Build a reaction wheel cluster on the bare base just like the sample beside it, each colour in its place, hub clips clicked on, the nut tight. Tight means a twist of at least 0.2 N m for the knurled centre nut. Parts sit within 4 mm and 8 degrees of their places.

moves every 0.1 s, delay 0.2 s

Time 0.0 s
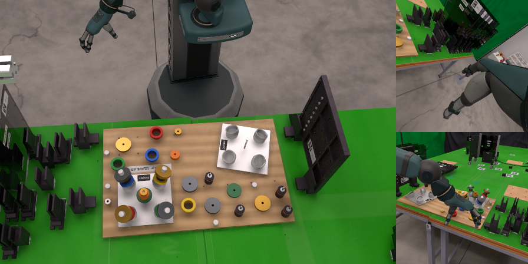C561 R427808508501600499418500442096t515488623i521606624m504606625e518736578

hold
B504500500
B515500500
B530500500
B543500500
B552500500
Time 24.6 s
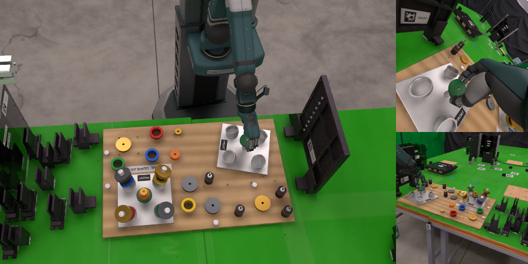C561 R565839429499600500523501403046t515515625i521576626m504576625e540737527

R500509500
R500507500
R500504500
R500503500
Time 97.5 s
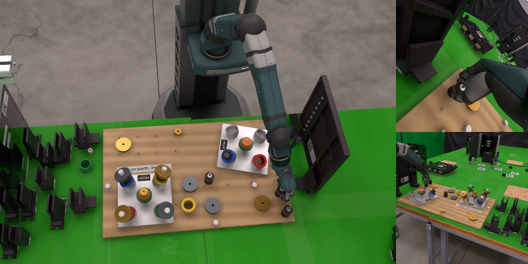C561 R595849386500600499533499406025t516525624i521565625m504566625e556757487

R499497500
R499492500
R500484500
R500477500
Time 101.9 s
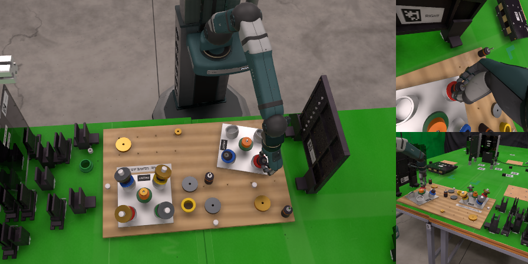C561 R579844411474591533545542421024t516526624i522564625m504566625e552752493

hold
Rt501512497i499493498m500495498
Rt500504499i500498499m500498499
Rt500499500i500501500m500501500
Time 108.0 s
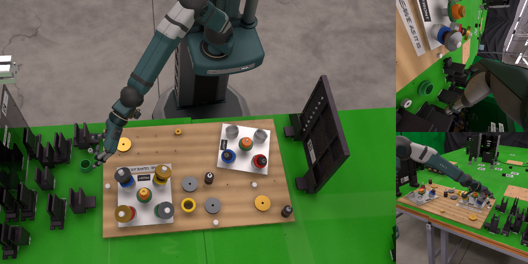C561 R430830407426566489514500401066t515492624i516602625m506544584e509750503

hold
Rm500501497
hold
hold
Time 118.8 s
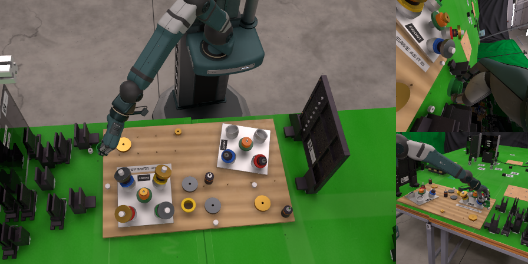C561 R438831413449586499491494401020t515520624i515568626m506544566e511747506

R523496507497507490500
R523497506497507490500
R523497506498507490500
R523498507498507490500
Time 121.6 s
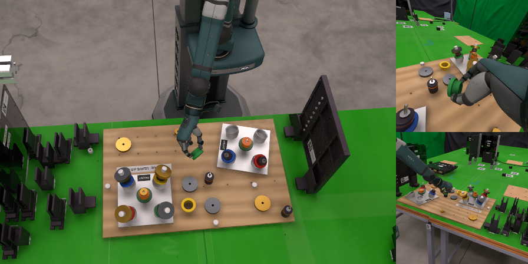C561 R517838414535585461426499432020t515521624i515568626m506544566e533738522

R509519498498499499500
R506516499499500499500
R504510499
hold
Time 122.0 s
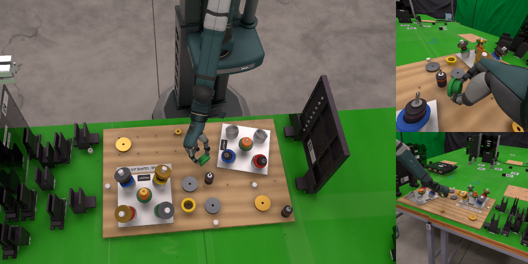C561 R523847413538582458427499432020t515521624i515568626m506544566e532740514

R500499500500500500500
Rt502506499
hold
hold
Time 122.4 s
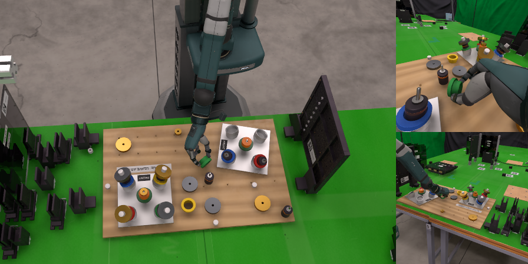C561 R524849413539582458427500432020t515521624i515568626m506544566e532741512

R500503500
R500506500
R500506500t499505499
R500504500
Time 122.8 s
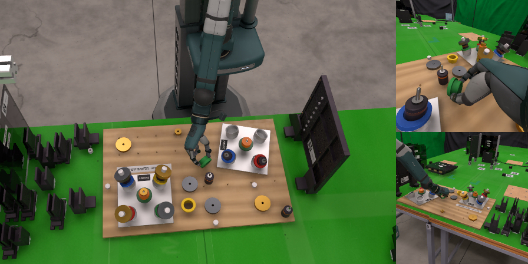C561 R524850413539582458427500432020t517521624i515568626m506544566e532741512

R500503500
R499502501
R498502502
R497502503
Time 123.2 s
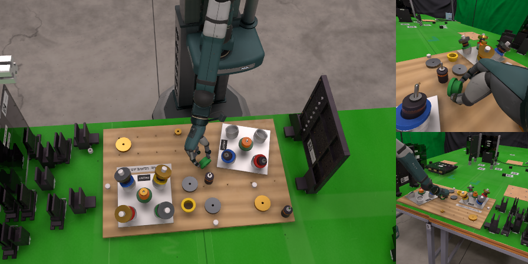C561 R524852413539582458427500432020t516521624i515568626m506544566e532741510

R497502503500501500500
R497502503
R497503503500501500500
R497503503
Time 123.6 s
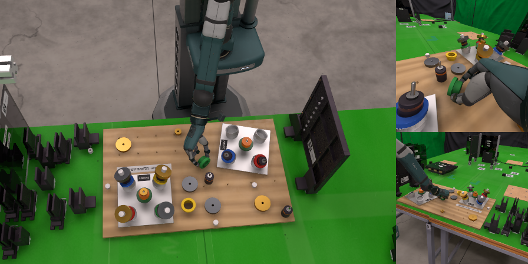C561 R523853414538582458426500432020t516521624i515568626m506544566e532741510

R498501502
R499500501
hold
hold
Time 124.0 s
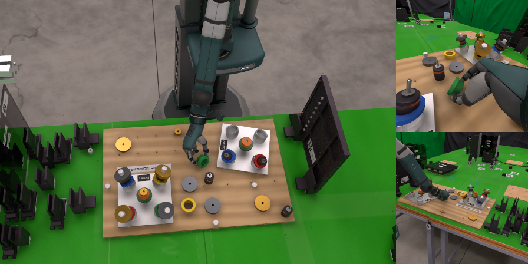C561 R522853415538582457426500433020t516521624i515568626m506544566e531741510

R499499500499501499500
R499497501497503497500
R500498501494505495500
R500500502492507493500
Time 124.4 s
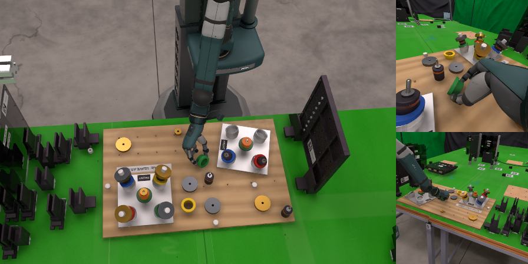C561 R522853415538582457425500434020t516521624i515568626m506544566e531741510

R499501502490508491500
R499502502488508491500
R500503502487507491500
R500503502486507490500
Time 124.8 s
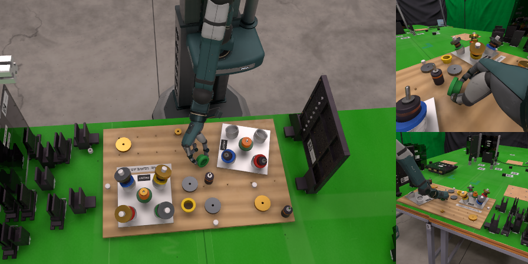C561 R522853415541572444419500441020t515521624i515568626m506544566e531742509

R500503502487506491500
R500504502489504493500
R500504501493502496500
R500504500
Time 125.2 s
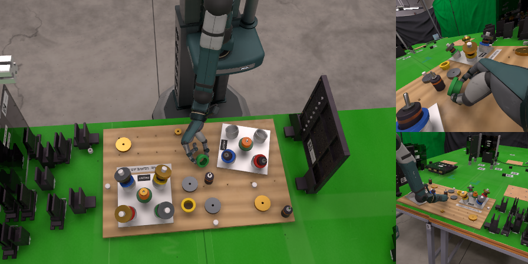C561 R522853415543553427414500449020t515521624i515568626m506544566e529746501

R500503500
hold
R499501501
R498502503
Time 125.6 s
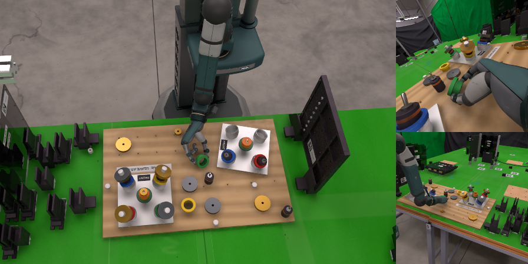C561 R522854415543547423413500451020t515521624i515568626m506544566e528748497

R498502503500501500500
R498502503
R499503502
R499503502
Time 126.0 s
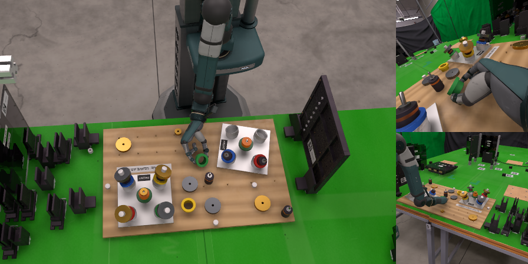C561 R521855416543547423413500451020t515521624i515568626m506544566e528748496

hold
hold
hold
Rt500502500i500497499
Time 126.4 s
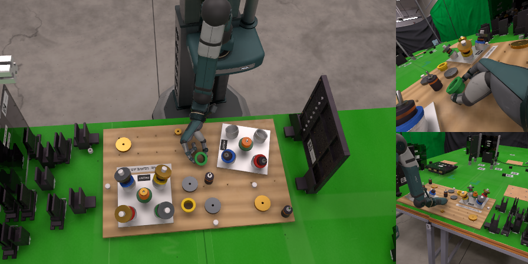C561 R521856417542547423412500452020t516521624i515568626m506544566e528749496

Rt500499500i500501500
Rt500498500i500503500
Rt500496500i500505500
Rt500490500i500514500m500500502
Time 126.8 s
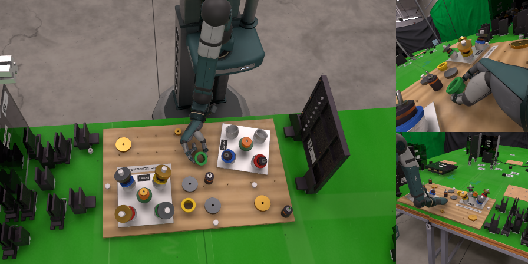C561 R521856417542547423412500452021t515520624i515569626m506544566e528749496

Rt500482500i500519499m500500505
Rt500486500i500515499m500500506
Rm500500505
Rt500501500m500500503
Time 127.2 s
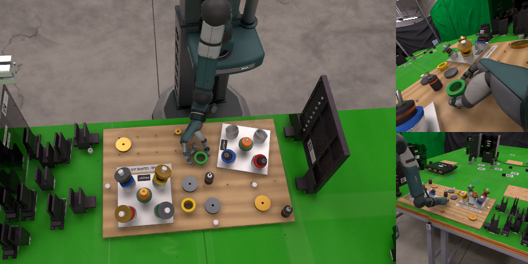C561 R521856417542547423412500452041t515508624i515585626m506544569e528749496

Rt500502500m500500502
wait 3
Ri501499500
hold
hold
R499493505501501498500
R498485509502502497500
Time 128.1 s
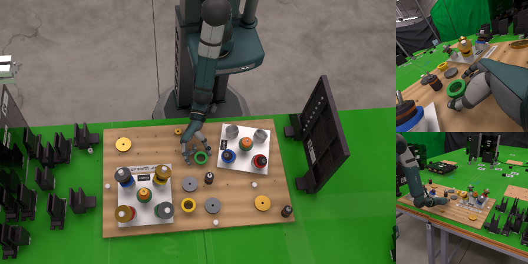C561 R521856417542547423412500452046t515505624i515588625m506544574e528749496

R498480508502501500500
R499478503502499504500
R500482500502496508500
R501487499502495512500
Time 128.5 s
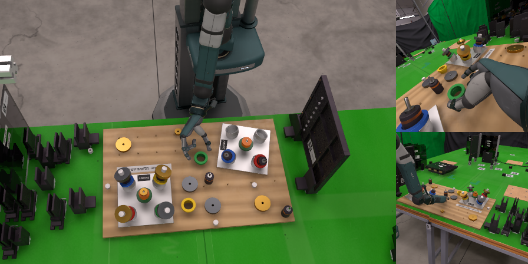C561 R520849420542549423412502453046t515505624i516588625m506544574e529744504

R502491498503493514500
R502492498505493514500
R502492498506492514500
R503493498506492515500
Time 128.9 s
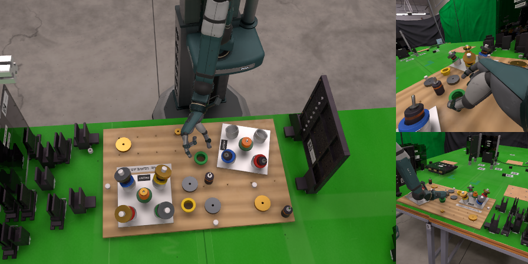C561 R520844420538559429417489445046t515505624i516588625m506544574e531741512

R503493497507491515500
R502493497508491515500
R502493497509491514500
R503494497509490514500
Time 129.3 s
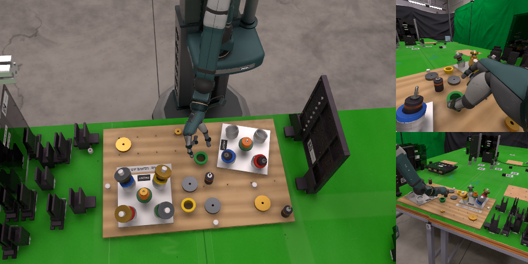C561 R521842419532574441428478434046t515505624i516588625m506544574e533739518

R503493497509490514500
R503493497509490513500
R503494497510490512500
R503494497510489512500
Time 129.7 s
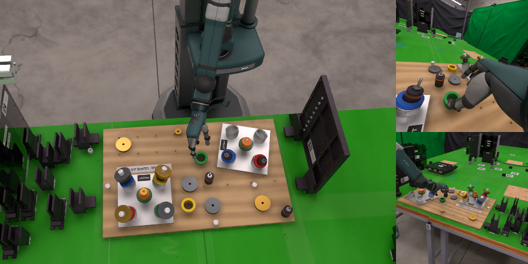C561 R522840418524586455442475422046t515505624i516588625m506544574e534737523

R503494497511489511500
R503494497511489511500
R503494496511488510500
R503494496511488509500
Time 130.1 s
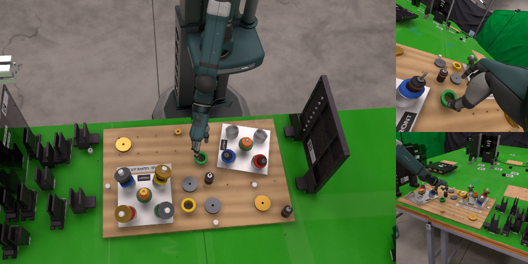C561 R522837418513596475462482409046t515505624i516588625m506544574e534737525

R503494497510489508500
R502495497509490507500
R502496498507493505500
R502497499505496503500
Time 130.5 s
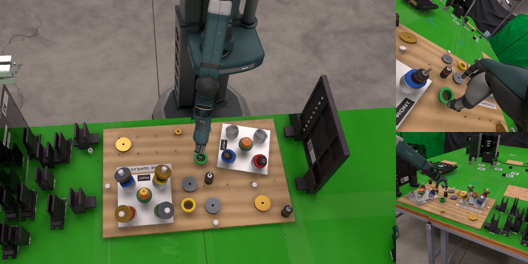C561 R523835417503600492480493402046t515505624i516588625m506544574e535737524

R501498499502498501500
hold
R500500500500500500500
R500500500
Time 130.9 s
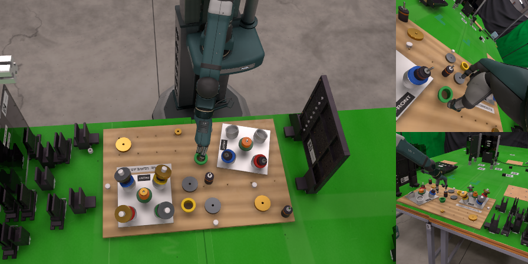C561 R523834417500600498486498401046t515505624i516588625m506544574e535738522

hold
Rt500498501i500503501m500500505
Rt500493501i502508501m499503521
Rt500487500i504511501m498525543
Rt500486498i505511499m498548544
Rt500489498i504510499m499558530
hold
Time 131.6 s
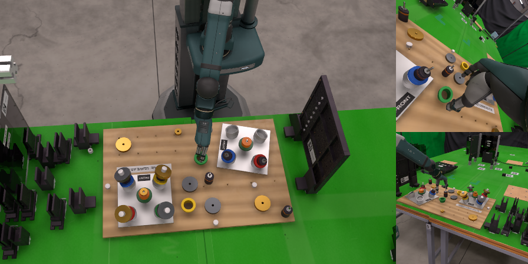C561 R523834417500600498486498401053t515501625i516594626m506544587e534738522

Rm500521501
Rm500507499
R500502500t500505501i500495501m500495499
R500509500t500516502i500488501m500489500
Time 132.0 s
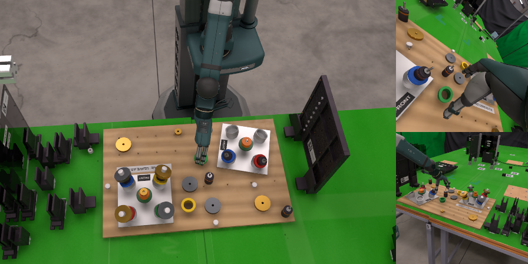C561 R523834417500600498486498401096t515488623i521605625m504603626e534738522

R500517500t500516501m500488500
R500523500t500513500i500493499m500488500
R500525500t500504500i500493499m500495500
R500520500t500504500i500498500m500495500
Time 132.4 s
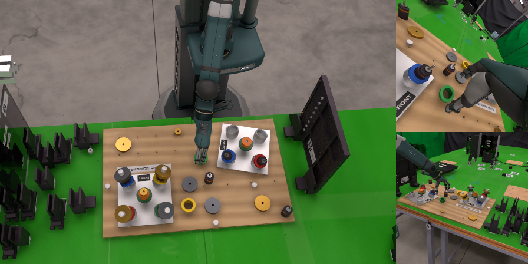C561 R523837417500600498486498401084t515497625i521595627m504597625e534738520

R500513500i500496500m500496500
R500506500i500501500m500499500
Rt500505500i500498500m500499500
Rt500501500i500501500m500499500
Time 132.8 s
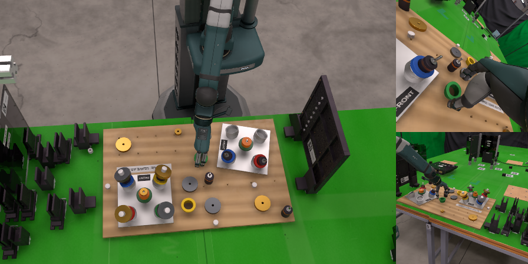C561 R523847417500600498486498401067t515507625i521589626m504588625e533740515

Rt500504500i500497500m500497500
R500500500t500500499i500501500m500499500
Rt500498500i500498500
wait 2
R500507500
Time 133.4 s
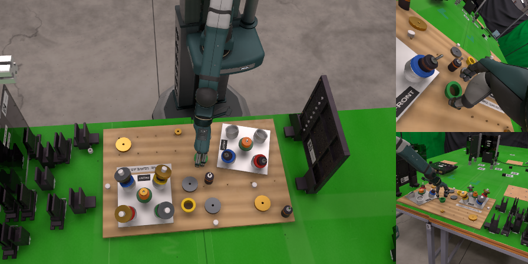C561 R523847417500600498486498401062t515509624i521587626m504586625e533740515

R500514500
R500515500
R500511500
R500506500
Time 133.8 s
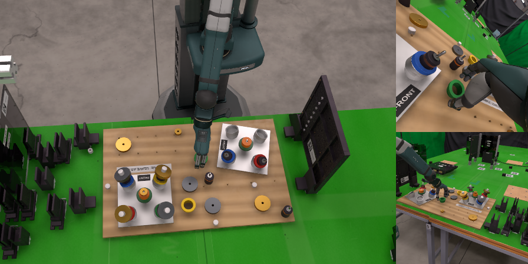C561 R523851417500600499486499401063t515507625i521586626m504586625e533740513

hold
hold
hold
Rt500504500i500496500m500495500
hold
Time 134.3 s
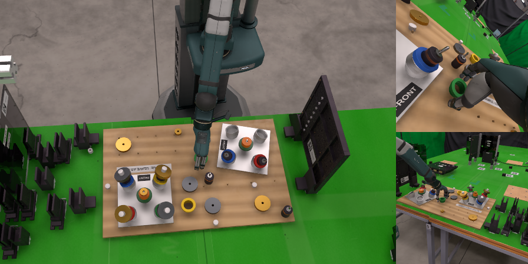C561 R523853417500600498486498401063t515507625i521586626m504586625e533741511

Rt500504500m500495500
Rt500504500i500496500m500495500
Rt500504500i500496500m500495500
Rt500504500i500495500m500495500
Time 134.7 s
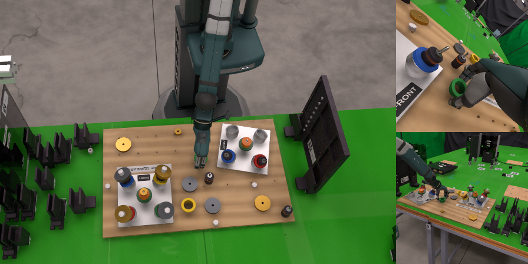C561 R523853417500600498486498401055t515511625i521582626m504581625e533741511

Rt500504500i500495500m500495500
Rt500504500i500494500m500495500
Rt500499500i500494500m499500500
Rt500501500i500498500m500499500
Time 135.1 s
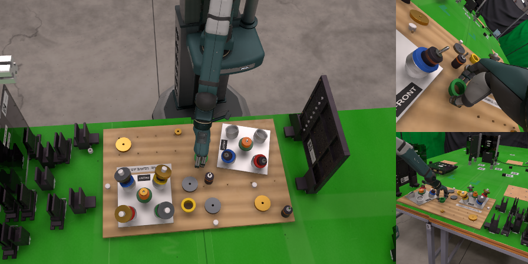C561 R523853417500600498486498401046t515515625i521577626m504576626e533741511

Rt500506499i500497499m500498499
Rt500510499i500496499m500497499
R500497500
R500492500t501509499i500495499m500497499
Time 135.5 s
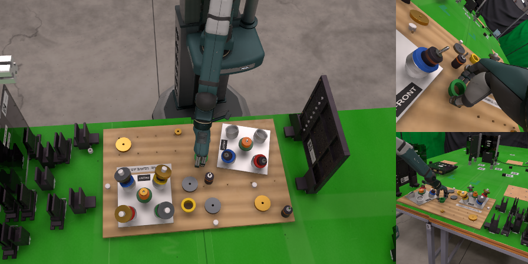C561 R523853417500600498486498401045t515514625i521574626m504575626e533741511

R500484500i500494499m500496499
R500477500
R500479500
R500489500
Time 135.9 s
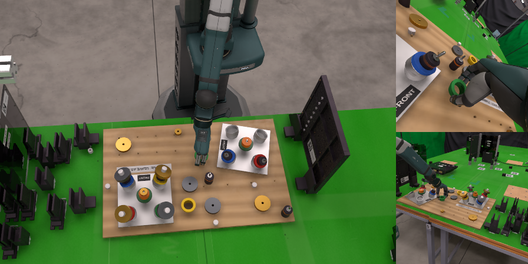C561 R523848417500600498486498401042t515517624i521574625m504574625e533740513

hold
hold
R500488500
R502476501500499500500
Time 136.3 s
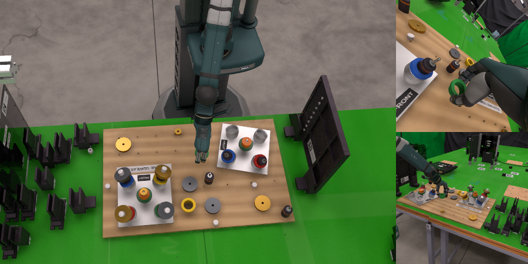C561 R523844417500600498486498401041t516517624i521573625m504573625e534739517

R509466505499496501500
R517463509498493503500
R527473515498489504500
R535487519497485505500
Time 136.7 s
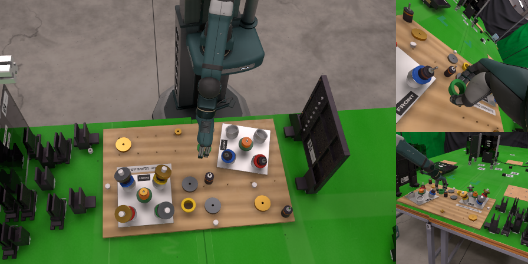C561 R525835417499600498488498401041t516517624i521573625m504573625e535737523

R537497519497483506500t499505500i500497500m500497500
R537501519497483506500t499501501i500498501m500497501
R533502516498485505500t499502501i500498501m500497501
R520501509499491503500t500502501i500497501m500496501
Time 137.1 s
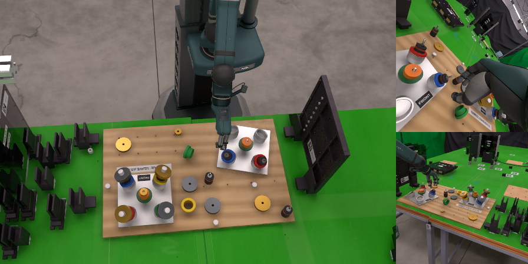C561 R540828425491599492512493401028t516525624i521568625m504570624e537736534

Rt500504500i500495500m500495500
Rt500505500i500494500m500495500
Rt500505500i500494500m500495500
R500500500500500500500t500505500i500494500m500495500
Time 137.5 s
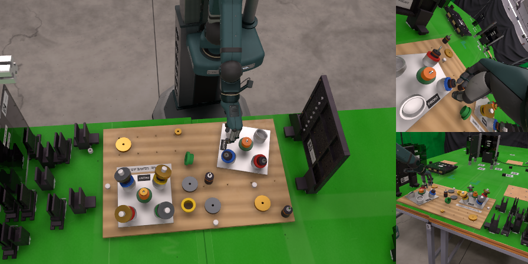C561 R546828428488599489523492403021t516528625i521564626m504565625e537735538

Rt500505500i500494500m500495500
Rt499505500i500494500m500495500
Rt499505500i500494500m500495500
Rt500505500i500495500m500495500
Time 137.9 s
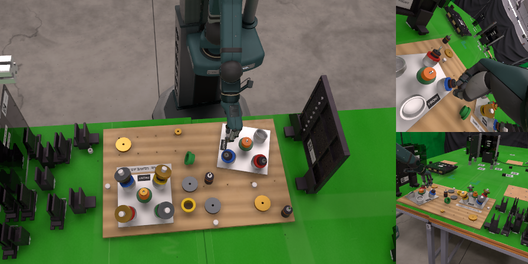C561 R546828428488599489523492403011t516533625i521557626m504560625e537736538

Rt500504500m500495500
Rt500497501i500506501m500494497
Rt499481503i499521503m501488485
Rt500468502i497537502m502486465
